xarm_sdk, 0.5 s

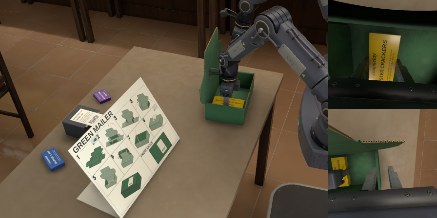R 486 -297 192, 26 -2 -97, 0 -100 2, 26. L 467 -111 39, 0 1 -100, 0 -100 -1, 56. Base. Camera 229 1168 1093, 30 -71 -64, -94 -32 -8
right.set_servo_cartesian([486.0, -296.7, 192.3, 178.7, -15.0, 0.2])
right.set_gripper_position(198)
left.set_servo_cartesian([466.7, -110.9, 39.3, -179.7, -0.1, -0.1])
left.set_gripper_position(433)
base.move(0.0, 0.0, 0.0)

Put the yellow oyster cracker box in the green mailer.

right.set_servo_cartesian([486.0, -296.8, 192.3, 178.7, -15.0, 0.2])
left.set_servo_cartesian([466.0, -110.4, 19.6, -180.1, -0.3, -0.1])
left.set_gripper_position(526)
